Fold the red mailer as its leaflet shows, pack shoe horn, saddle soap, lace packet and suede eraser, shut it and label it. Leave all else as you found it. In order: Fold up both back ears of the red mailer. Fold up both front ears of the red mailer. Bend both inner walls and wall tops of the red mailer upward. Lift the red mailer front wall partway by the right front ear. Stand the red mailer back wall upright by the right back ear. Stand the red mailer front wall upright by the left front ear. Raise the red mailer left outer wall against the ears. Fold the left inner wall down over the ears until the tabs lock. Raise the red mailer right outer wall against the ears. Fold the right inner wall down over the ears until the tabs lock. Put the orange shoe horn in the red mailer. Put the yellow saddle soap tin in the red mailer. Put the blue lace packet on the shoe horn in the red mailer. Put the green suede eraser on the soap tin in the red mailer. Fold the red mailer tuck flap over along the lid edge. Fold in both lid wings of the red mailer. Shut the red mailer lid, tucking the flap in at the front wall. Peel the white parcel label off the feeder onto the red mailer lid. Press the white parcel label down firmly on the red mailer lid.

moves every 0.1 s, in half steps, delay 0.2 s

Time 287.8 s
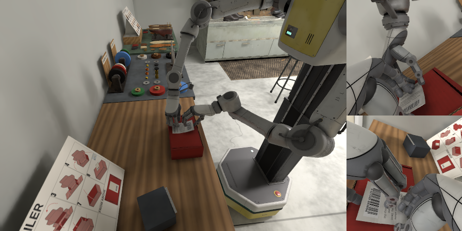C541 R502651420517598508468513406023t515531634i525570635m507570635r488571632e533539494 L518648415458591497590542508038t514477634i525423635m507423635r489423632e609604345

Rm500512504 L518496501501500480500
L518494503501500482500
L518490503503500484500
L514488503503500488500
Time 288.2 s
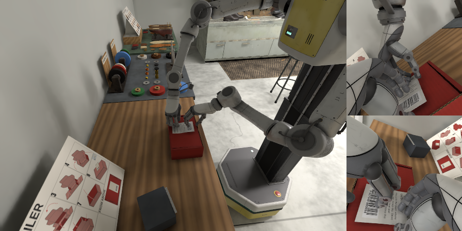C541 R502651420517598508468513406023t515531634i525570635m506570635r488571632e533539494 L522648416472596497596528508036t514476634i525423635m507423635r489423632e608603344

L508492500
hold
hold
R506490506498500500500 L508492500500500492500
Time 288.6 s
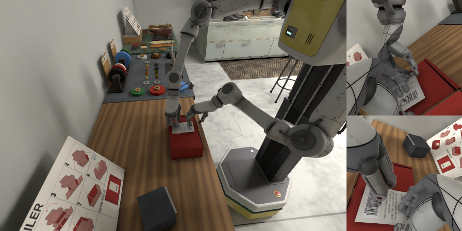C541 R502651420517598508468513406023t515531634i525570635m506570635r488571632e533539494 L525647416479598499597521508036t514476634i525423635m507423635r489423632e608603344

R507476512494500504500 L514484501503500482500
R507480524483496511500 L516478503505500478500e482488495
R508494538473494517500m500493498 L512480503507498478500e478486497
R508504546467492520500m500490496 L488492501507498476500
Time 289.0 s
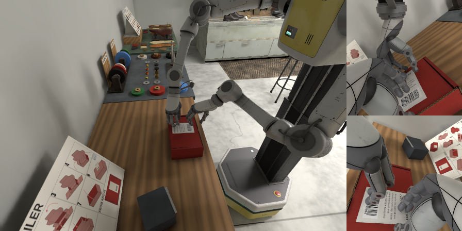C541 R502648421515599505468509406028t515531634i525570635m507581639r488571632e533537497 L526645416487599500599513509036t514476634i525423635m507423635r489423632e607603344

R506506548467492520500m500491497 L462506498507500472500
R502508546467494520500 L448512495508500470500
R502510544467494520500 L448512493508498470500
R502510544469494522500 L468506494505498482500
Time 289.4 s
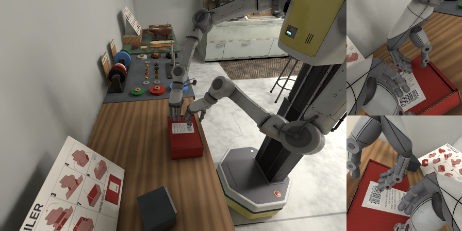C541 R503648429501599484474485405024t515531634i525570635m507572636r488571632e541552521 L523644416505600505599494509036t514476634i525423635m507423635r489423632e601600344

R504512544469494522500 L490498495502500494500
R504518540473494519500 L504498498
R504526532477496515500 L506500498
R501526516486498509500 L508512498
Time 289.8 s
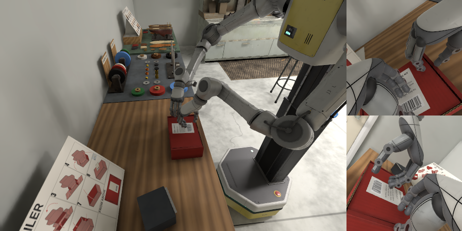C541 R502651437488592463482461410023t515531634i525570635m507571636r488571632e559574536 L517646416517598508598482509036t514476634i525423635m507423635r489423632e594596347

R502522504 L510522497
L512528497
L516526499
L524516497e512506493
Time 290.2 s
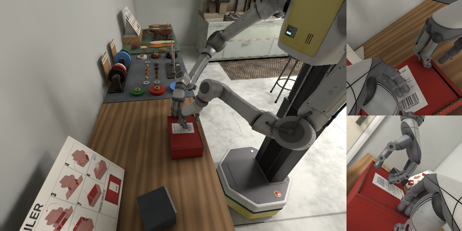C541 R502654440484588454486452413023t515531634i525570635m507571635r488571632e568584536 L519649416517598508598483509036t514476634i525423635m507423635r489423632e595597347

Rm500499500 L532506498e515504487
L536504496m500499501
L530504496
L498502494i500501501
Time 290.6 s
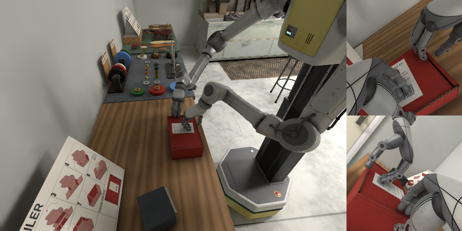C541 R502655440484587454486452413024t515531634i525571635m507571635r488571632e569585536 L524651415516598508598483509036t514476634i525423635m507424635r489423632e598599345

L462502492
L440500491i500499501
L436500493m500497502
L436500491i500495501m500496502
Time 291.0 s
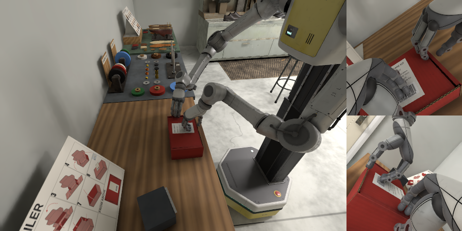C541 R502655440483587454486452413024t515531634i525570635m507571635r488571632e569585536 L521652414516598508598483509032t514476634i525427635m506426634r489423632e598598345

Rm500498500 L440500493i500494501m500495502
L448500507i501493501m500494502e461480524
L461502522i501493501m500493502
Ri501500501 L488502531i501493501m500493502
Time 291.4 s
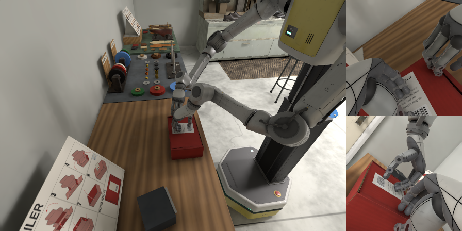C541 R502655440483587454486452413023t515531634i525570635m507571635r488571632e569585536 L508651414517598508598483509032t514475634i524427635m506427635r489423632e590595349

L518504535i501494501m501493502
L545506528
Ri500501500 L561508517
R504506498 L570508508
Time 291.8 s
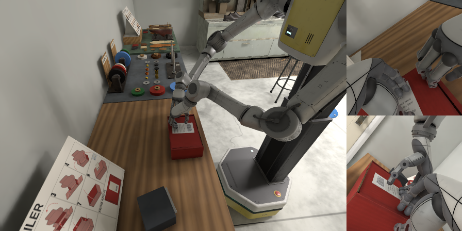C541 R502654440484587454486452413023t515531634i525570636m507571636r488571632e569585536 L507651420516598508598483510038t514475634i525420636m506421636r489423632e586594354

L570508506i500501500m500500501e535518484
L568508505i500503499
L564508503i499504499m500501501
L544508502m499501501
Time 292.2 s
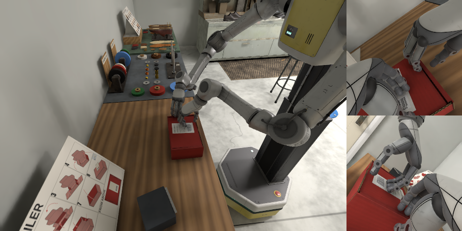C541 R502654440483587454486452413024t515531634i525571636m507571636r488571632e569585536 L520651422515599508598484510039t514476634i525420636m507420636r489423632e594598352

Lm499502501
hold
Ri500500499 Lm500501501
R502500498t500498500i500502499m499500499r500502500 L506500498t500502500i500498500m500499501r500498500
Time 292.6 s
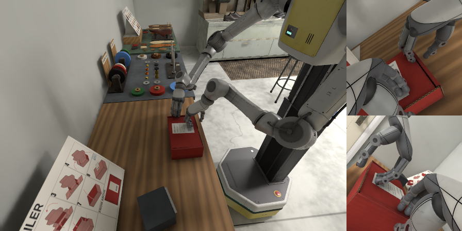C541 R502654440483587454486452413024t515531634i525571636m507571635r488571632e569585536 L527651423515599508598484509037t514476634i524423635m506422636r489423632e599601350

R502476502t499494500i500506499m499504499r500505500 L510472495t499505500i500495500m500494501r500495500
R504446508t499491500i500509500m500509499r500508500 L513440489t499508500i500492500m500490500r500492500
R513428523t498490500i500510501m500511501r500510500 L518428467t498510500i500490500m500489499r500490500e494480462
R524430535t498490500i500510501m501511501r500511500 L523438441t498511500i500489500m500490499r500489500
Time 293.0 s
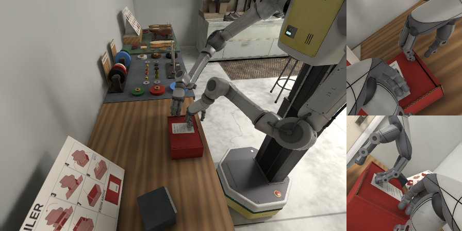C541 R502652441484588455486453413031t515527634i525575635m506573634r488575632e568584537 L527648422516598508598483509043t514479634i525420635m506419637r489419632e599601350

R534438548t498489500i500510501m500511501r500511500 L526454419i500492500m500493499r500492500
R539446556t498489500i500510500m500511500r500511500 L529466407
R541450562e535464566 L529474403t500502499
R537454558e533466558 L527476405
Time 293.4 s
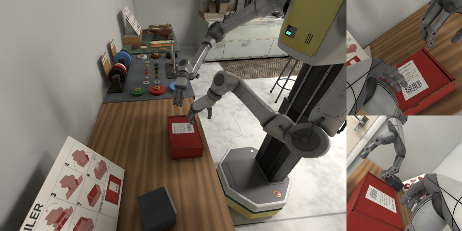C541 R507638449483588455485453413058t513514634i525588636m506588636r488589632e569574550 L532636409516598508598483509067t512490634i525408635m506407635r489407632e601597339

R524470537e520478533 L527476403
Ri500501500 L529476403
L527474403
L525478411e544454432
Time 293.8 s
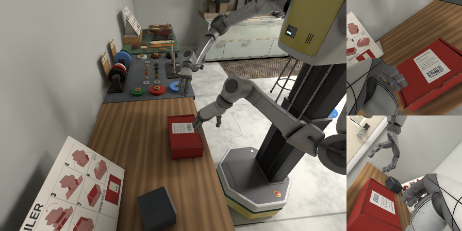C541 R513630459483588455486453413069t512508634i525593636m506593635r488594632e576567562 L537631389516598508598483509069t512492634i525407635m506406635r489406632e611592322

L517486443
hold
hold
L502498504
